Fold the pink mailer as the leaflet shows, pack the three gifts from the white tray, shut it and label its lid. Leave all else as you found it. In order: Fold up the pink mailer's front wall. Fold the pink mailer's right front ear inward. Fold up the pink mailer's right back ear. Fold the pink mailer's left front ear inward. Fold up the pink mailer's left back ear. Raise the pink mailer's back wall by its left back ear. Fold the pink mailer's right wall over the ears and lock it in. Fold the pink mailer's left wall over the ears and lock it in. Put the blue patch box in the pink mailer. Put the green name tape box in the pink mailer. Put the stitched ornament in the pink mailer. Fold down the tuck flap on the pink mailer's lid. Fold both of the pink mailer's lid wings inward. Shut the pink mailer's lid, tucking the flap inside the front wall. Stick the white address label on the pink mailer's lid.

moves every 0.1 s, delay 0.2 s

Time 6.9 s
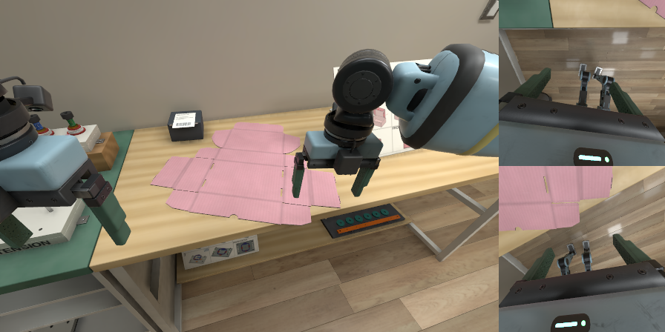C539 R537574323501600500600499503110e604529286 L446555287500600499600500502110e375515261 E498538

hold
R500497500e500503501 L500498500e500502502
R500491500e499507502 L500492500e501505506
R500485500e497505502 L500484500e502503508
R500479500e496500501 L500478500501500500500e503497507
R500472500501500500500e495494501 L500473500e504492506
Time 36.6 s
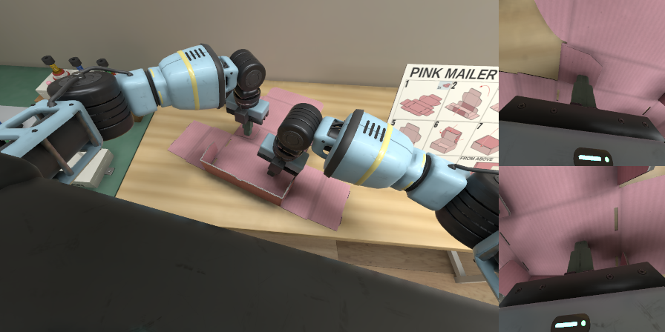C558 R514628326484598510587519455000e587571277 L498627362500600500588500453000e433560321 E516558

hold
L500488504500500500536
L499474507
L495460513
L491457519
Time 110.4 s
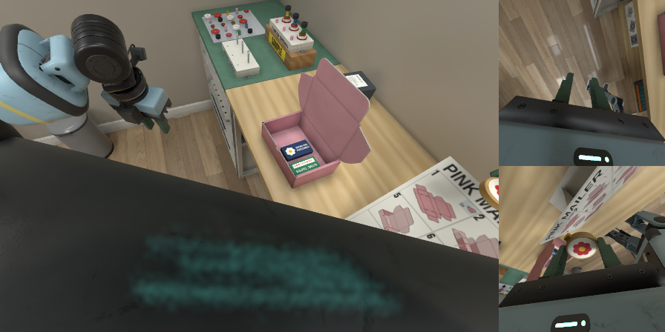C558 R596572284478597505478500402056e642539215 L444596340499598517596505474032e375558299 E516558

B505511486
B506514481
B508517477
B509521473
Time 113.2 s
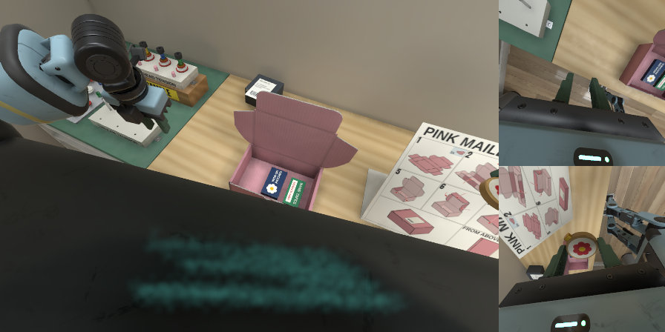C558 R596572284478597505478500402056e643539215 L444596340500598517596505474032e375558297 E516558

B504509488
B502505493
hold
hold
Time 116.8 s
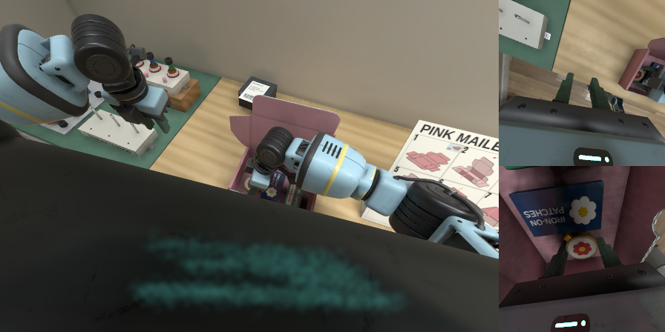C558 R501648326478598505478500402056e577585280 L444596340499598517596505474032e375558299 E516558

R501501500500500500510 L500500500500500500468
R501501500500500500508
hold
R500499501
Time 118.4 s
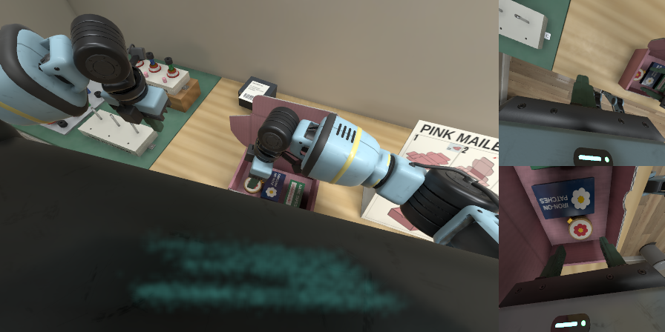C558 R502629326478597505479500402064e580579283 L444596340500598517596505474000e375558299 E516558

R543477473501478501500 L525490499501501499500
R552488474501474501500 L540483499502502498500e528502527
R555492477501472501500 L551479499503503497500e534488534
R557494478501472501500 L557477498503503497500e538475537
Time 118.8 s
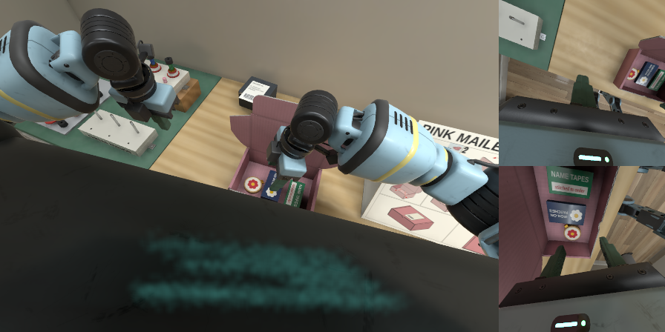C558 R516616315477597501506502400064e595573281 L451593339501598518596504473000e379560302 E516558

R557495479501472501500 L558477497503503497500e542473535
R557493485502472501500 L558475498503503497500e545473531
R558492492502472501500 L558476498502503497500e549476527
R557491500501473501500 L558479502502502497500e550475523
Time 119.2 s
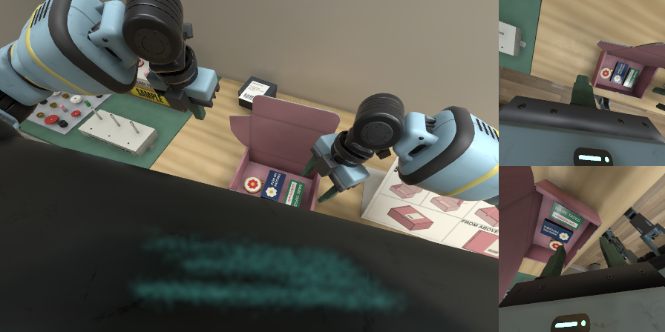C558 R540613307476597493545505411064e615568268 L475583339505597523595502469000e395552318 E516558

R554491506501474501500 L560484506503502497500e552477518
R542493507501479500500 L559490511503501498500e553485513
R529494505501486500500 L556494513502500498500e552492509
R515498502500492500500 L545498512502500499500
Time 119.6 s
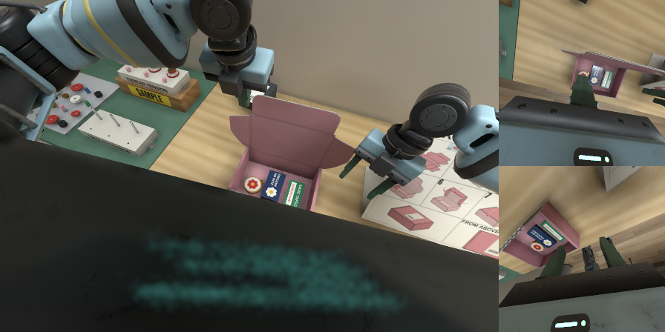C558 R564609307479597487575508435064e626562257 L501575340509596527594500466000e417541328 E516558

L531499510
R500499501 L516498506
L505500502
hold
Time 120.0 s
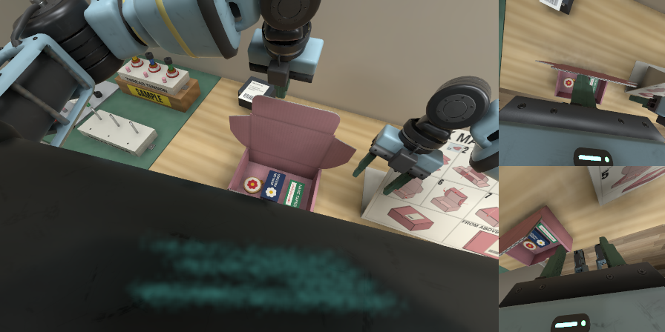C558 R569608307480597485582508443064e628560255 L518574344510595529594501466000e435538330 E516558

hold
hold
hold
R500500500500500500460 L499509502
R500500500500500500460 L498518503
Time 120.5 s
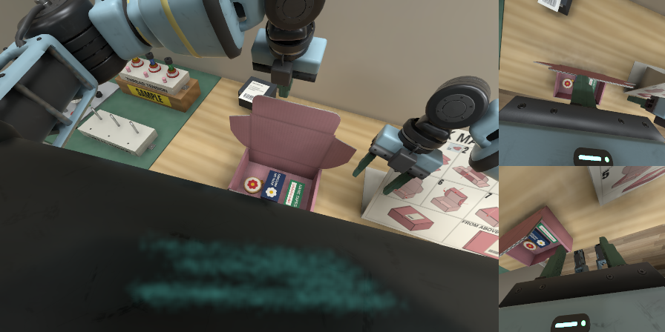C558 R570608308480597485582508443064e628560255 L519574344510595529594500466000e437538330 E516558

R500500500500500500460 L497519499
R500500500500500500460 L497514493
L495512486500501500500
L493516481
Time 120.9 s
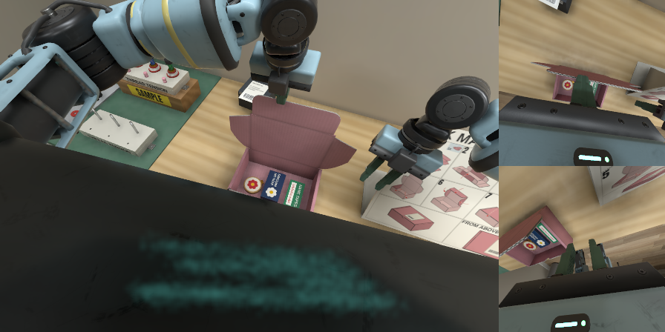C558 R570608308480597485582508443020e628560255 L518579345510595530594500466000e436542330 E516558

L492522477
L492529476
R500499502 L492537478
R500498502 L494537482499500500500e493518497
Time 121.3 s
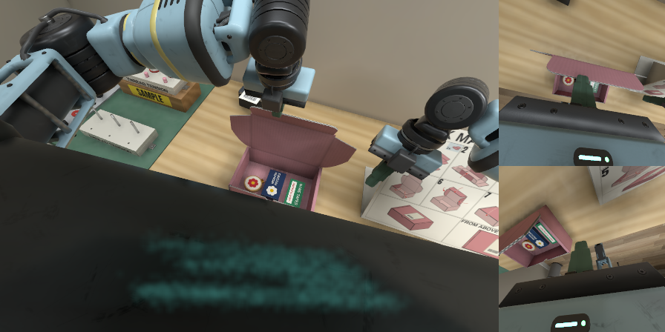C558 R570608308480597485582508443000e628560255 L515583336511595530594500466000e433544330 E516558

R501498506 L497540490e495518496
R502499511 L500539499e497519496
R502500516 L503534507e499516497
R502500518 L504523512
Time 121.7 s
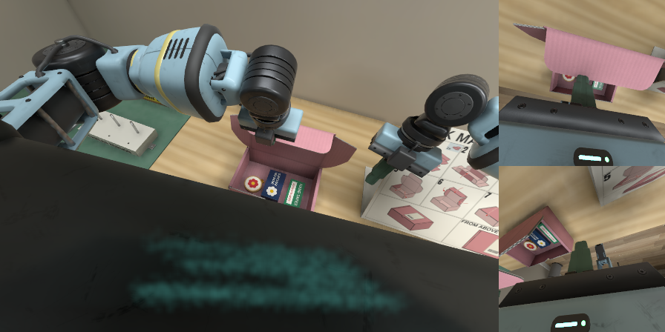C558 R570608310480597485582508443000e628560256 L513599330511595530594500466000e431552329 E516558

R502499519 L503512509
R502499519 L499505502
R502499519501501500500 L490501492
R502499518 L479499486
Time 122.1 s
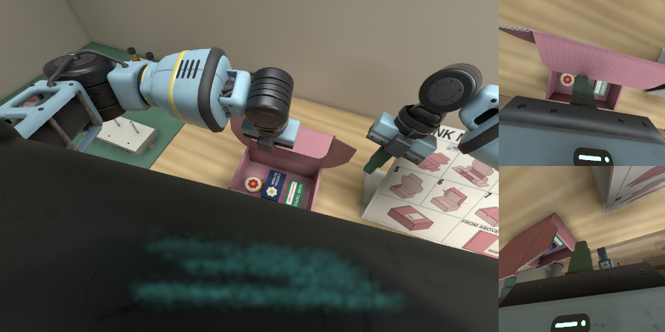C558 R571608317480597485582508443000e624559260 L514607333511595529594500466000e430557328 E516558

R502499514 L464498491
R501499511 L452497501
L446497513
L446497522498499500500e444488482
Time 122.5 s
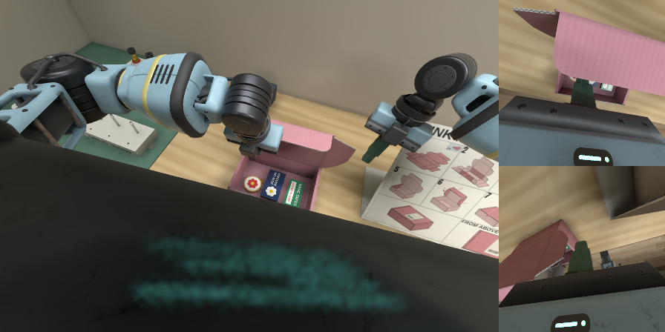C558 R571607324480597485581508442000e621559265 L502606330511595529594500466000e422557327 E516558

L455500533489496501500
L467502540481492502500
L483503540476490502500
L495504536475489502500
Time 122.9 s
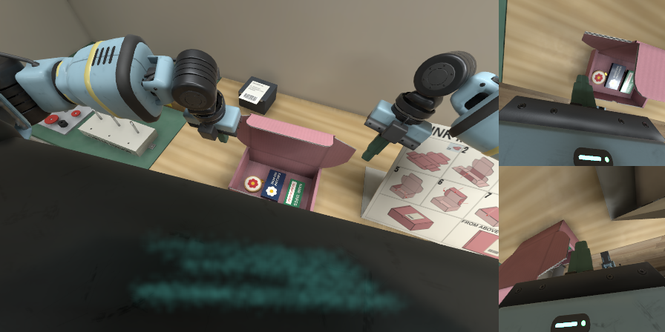C558 R572607325480597486581508442000e621559266 L482606341509598520595497470000e400553320 E516558

L502504531477490502500
R500500500 L502504528479491502500
L501503520485493501500
L500502510493497500500
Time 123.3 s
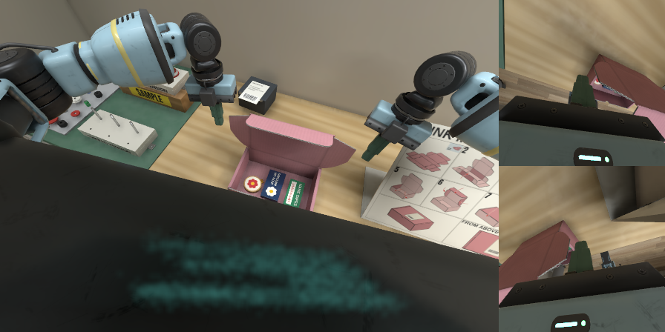C558 R572607325480597486581508442000e621559265 L479607356506599486599492487000e407553323 E516558

hold
hold
hold
hold
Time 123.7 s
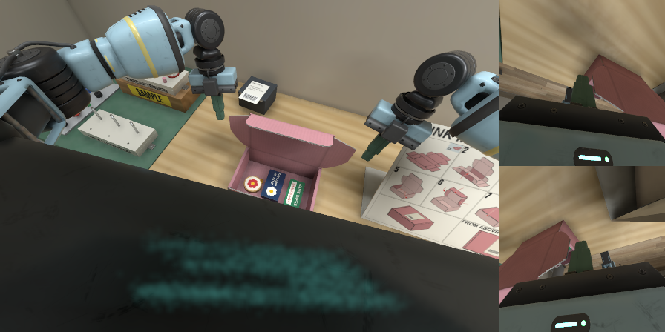C558 R572607325480597486581508442000e621559266 L479608360507597476599491492000e414554325 E516558

hold
R500501500
R501501500
hold
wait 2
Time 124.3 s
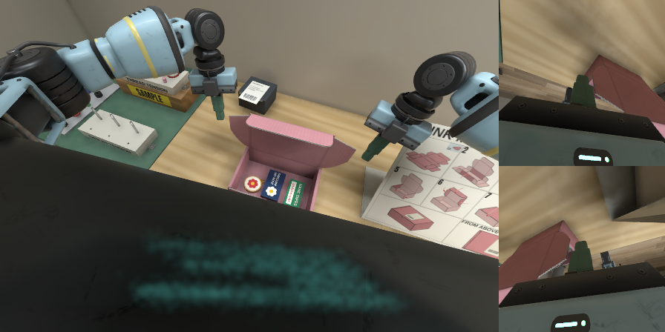C558 R572607325480597486581508442000e621559266 L479608360506597476599491492000e414554325 E516558

R493500503501500500500 L506500498501500500500
R487500506502500499500 L512500495502500500500
R486500503e495497506 L512500493
R490500498 L506500491
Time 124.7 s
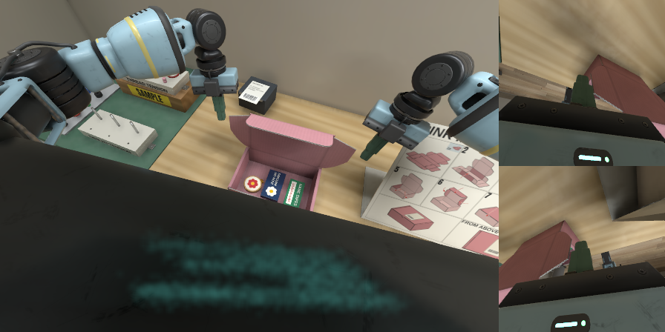C558 R570607326480597487581509442000e620559266 L481608359506597477599491492000e414554325 E516558

R490500492 L502500487
R489501488500499500500 L501501483500500499500
R485501486501495501500 L503501479500504498500
R480501487501491502500 L507501477500510497500
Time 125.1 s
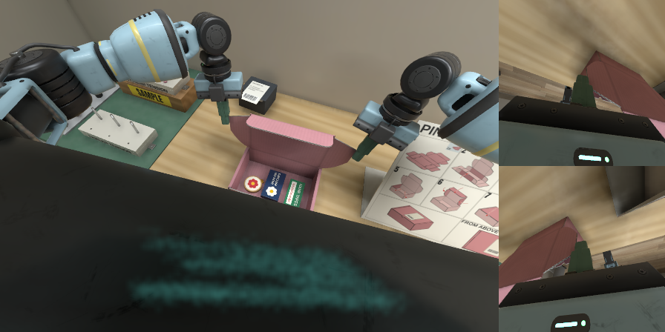C558 R565607324481597487581508442000e619559268 L483608355506597478599492492000e414554325 E516558

R473501495500486505500 L518500479497515497500e510500503
R470501504498484506500 L526501484494516497500e523500507
R473502509496488505500 L527502490494512499500
R478502509496494504500 L522502493495506500500
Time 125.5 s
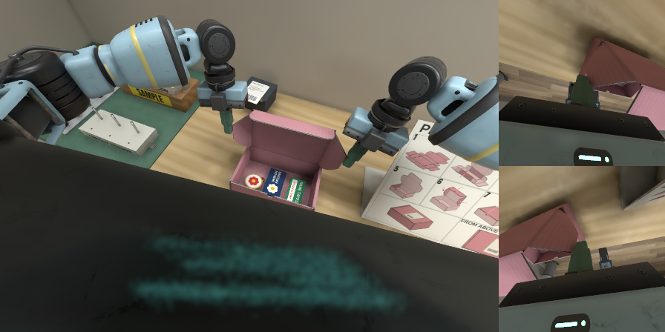C558 R557607321480597484589511455000e618560269 L487608346505597475597489477000e413555326 E516558

R487500505 L513500496497502500500
R495500501499500501500
hold
hold
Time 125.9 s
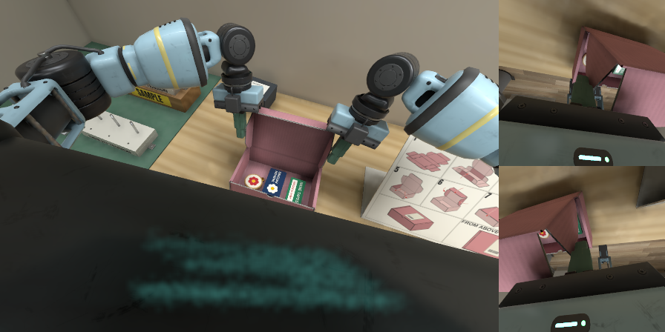C558 R550608323477595478592513462000e611561275 L494608343503595469594487470000e422556327 E516558

R499502497498500501500 L499501497498500500500
R497504493497500501500 L498503493496500501500
R497504491496500501500 L497504491496500502500
R497503492496500501500 L497504492496500502500
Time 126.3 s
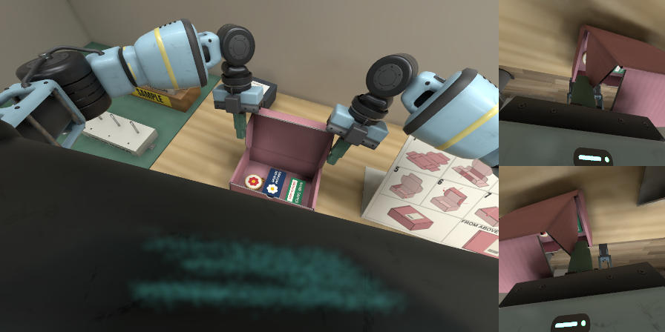C558 R549608322476594476591513462000e610562275 L494609342503594467594486470000e422556327 E516558

R498502495497500501500 L498502495
hold
hold
hold
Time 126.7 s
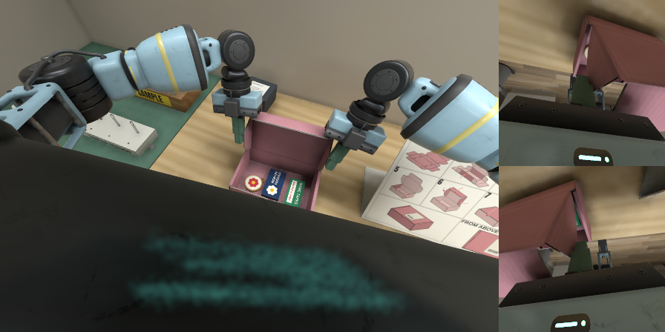C558 R548609319475593472591513461000e610563274 L493610340501593463595487471000e422557327 E516558

hold
hold
L501500500
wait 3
R505500499 L497500502499500500500
R509500498499500500500 L494500504497500501500
R508502501494500503500 L497502507492500503500
R505504505488500505500 L502505508488500504500
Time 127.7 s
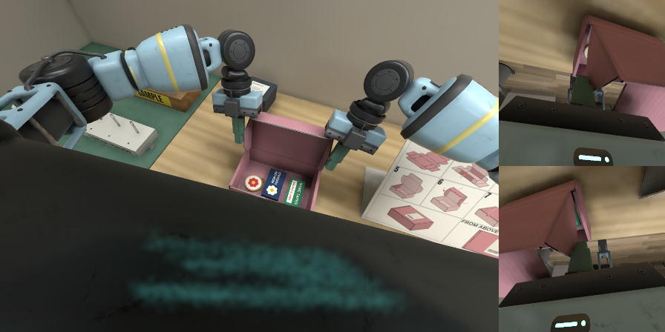C558 R549609319475593472591513461000e611563274 L493610340501593462595487471000e422557327 E516558

R504506508485500506500 L504506508486500505500
R502505508486500505500 L503505506487500505500
R497504503494500502500 L504504500495500502500
R493507498502500499500 L504508494502501500500
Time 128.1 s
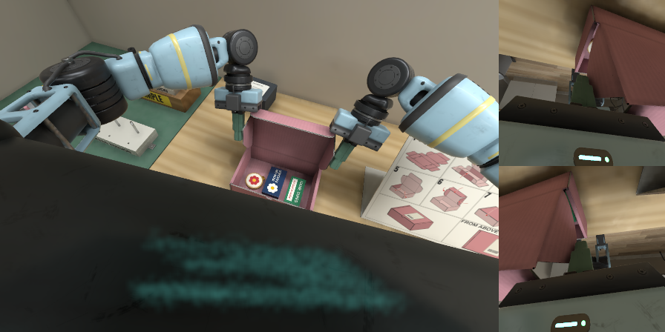C558 R552611320470586458591512459000e607564276 L492611343496586448595488473000e430558328 E516558

R491510494508499496500 L503511489508501498500
R491512492511499494500e511501492 L501513488512501498500
R493513492512499493500e513500491 L500513488514501497500
R495513492511499494500 L499512490513501497500
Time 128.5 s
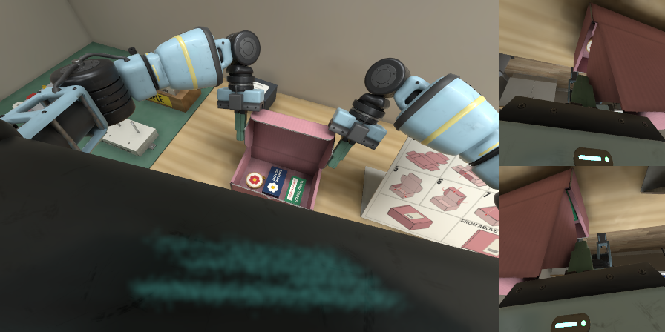C558 R550612321469586460590514459000e607565277 L494612343498586449595486473000e430559328 E516558

R496509495507499496500 L500509492507501499500
R498506498
hold
hold
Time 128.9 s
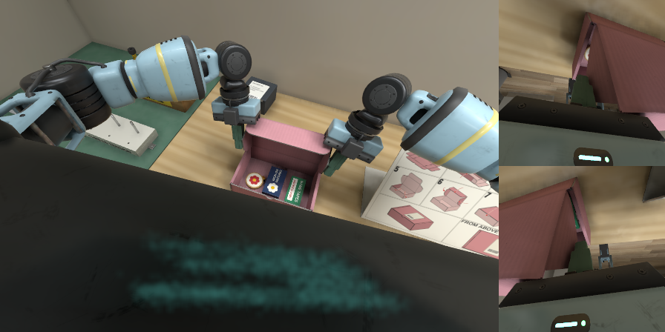C558 R549615318475594476591515461000e612565272 L493615339504594465595485471000e420560326 E516558

R497509496506499495500 L500510494507501499500e491499498
R496516491514499492500 L498516490515501496500
R494520487516499491500 L496520486518501496500
R494520487514500492500 L496521486516501496500
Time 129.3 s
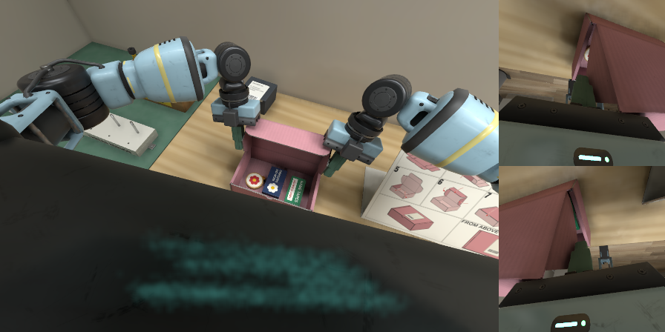C558 R548615317477595480591515462000e613565271 L493616338506595469594485471000e417560325 E516558

R494520487510500494500 L496520485511501497500
R494519487506499496500 L496519485506501499500
R493518486 L496518485
R494515486 L496516485501500501500
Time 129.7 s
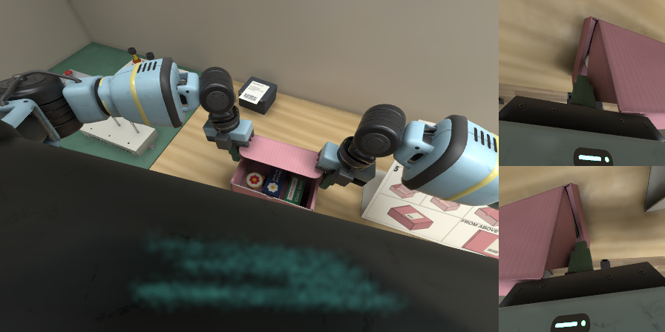C558 R546622312486599503593515465000e617568266 L491623333514599493593484467000e407562321 E516558

R497509491 L495515486
R500504496 L495513488
R503503499500501500500 L496508492
R505506499
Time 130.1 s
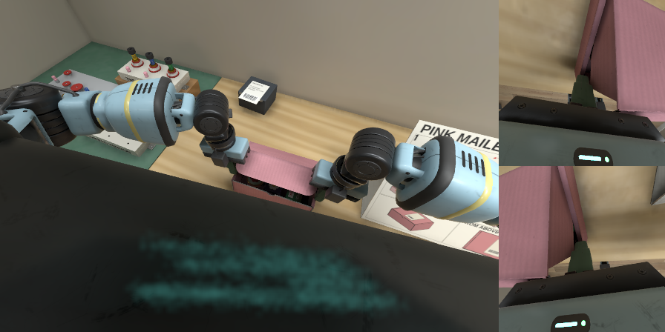C558 R544627306487599505593514466000e617571263 L489629327515599496593485466000e404565318 E516558

R505510499500501500500 L500501499
R502514499
R501515500
R500514500
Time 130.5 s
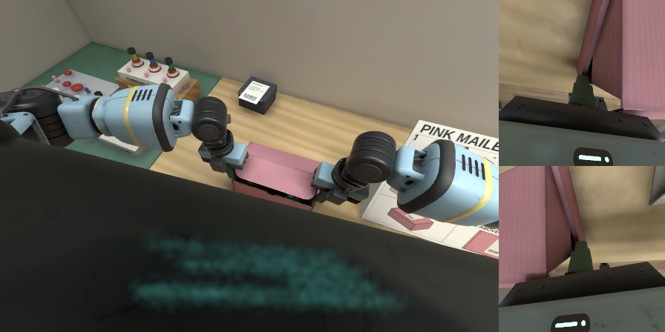C558 R546630306487599505593514465000e618572262 L488631325514599495593485466000e403566318 E516558

hold
R501510500
hold
hold
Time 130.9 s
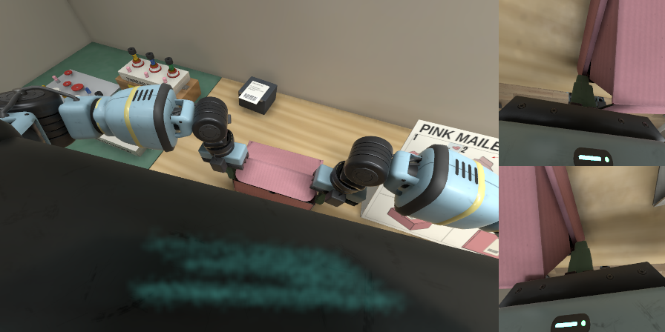C558 R546632307487599506593515465000e618573262 L488631325514599495593485466000e403566318 E516558

hold
hold
L500500502
L500500503
hold
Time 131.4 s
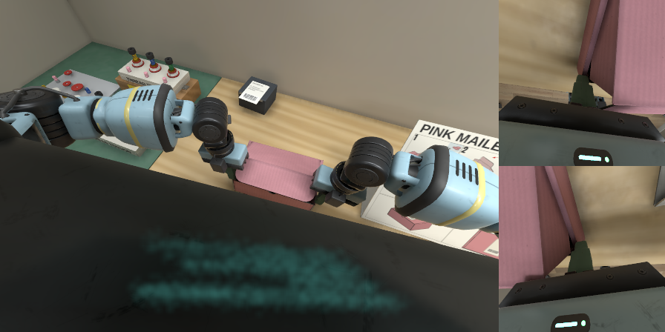C558 R546633306486599506593515465000e618573261 L488631325514599495593485466000e403566318 E516558

hold
hold
L493492498
L486481495502500501500
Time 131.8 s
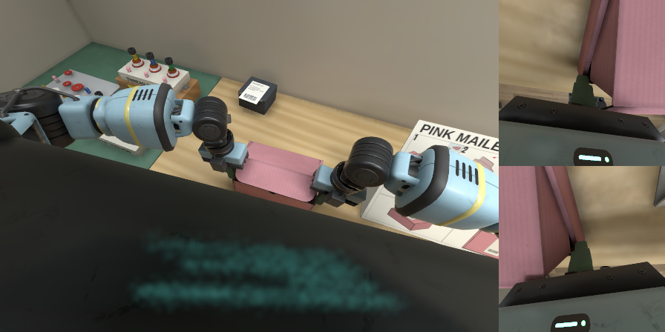C558 R546633306486599506593515465000e618573261 L488631326514599495593485466000e403566318 E516558

L487465493508499501500e485480499
L496456490514498501500e494478504
L515462487517498503500
L533477486516498504500
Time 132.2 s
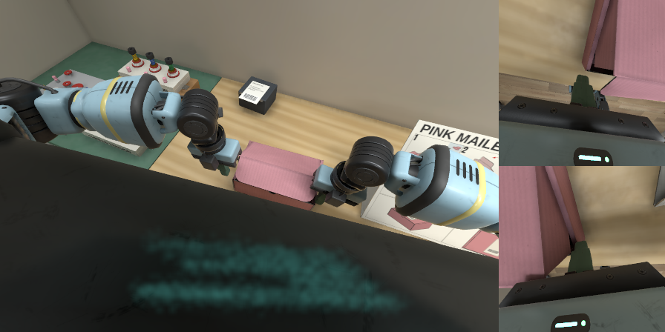C558 R546632306486599506593515465000e618573261 L483620323513599504593489466000e399562317 E516558

L547491487512499503500
L549501488506499501500
L537511489503500500500
L521518491
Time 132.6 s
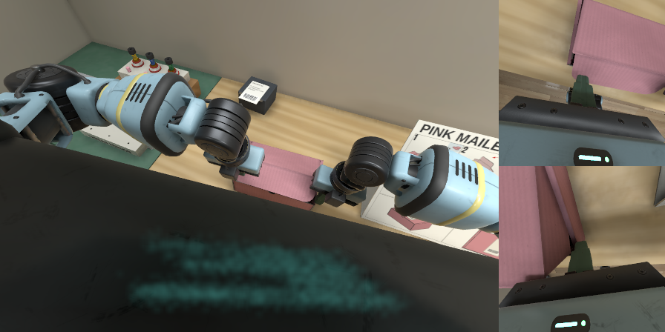C558 R546633306486599506593515465000e618573261 L498611317509597524594499467000e415560325 E516558

L510523496e510510498
L505526503
L503527507
L502527508
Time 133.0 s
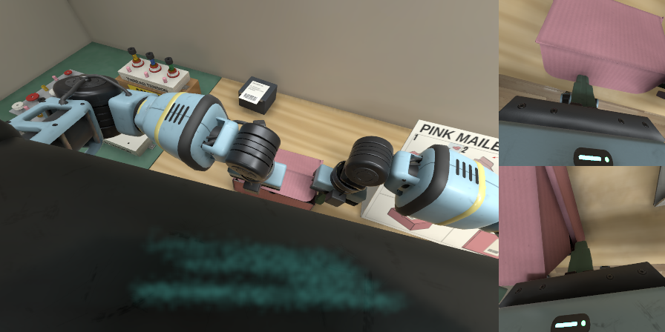C558 R546632307486599506593515465000e618573262 L507619314509596526594500467000e428565326 E516558

L502524507
L502521506
L501518503
R501508499 L501516501
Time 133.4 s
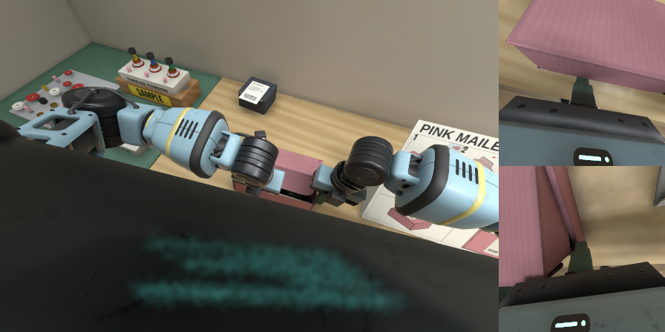C558 R546633307486599506593515465000e618573261 L507630316509596526594500467000e428570324 E516558

R503502499498499499500 L500510501
R504497498498498499500 L500510500
R507504498499498499500e504496499
R508512500
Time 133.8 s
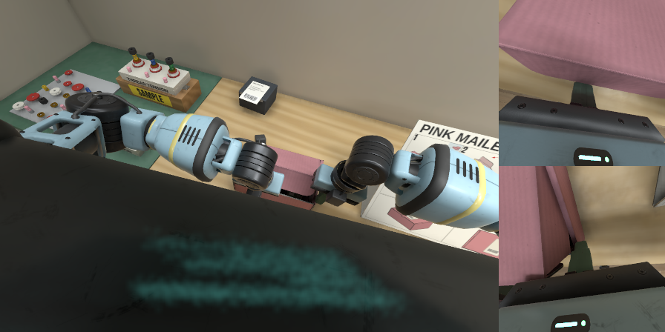C558 R546632306486599505593514466000e618573261 L508633317510596527594500467000e428572323 E516558

R506522499
R504529497
R502529496
R500523497 L500509502499499500500
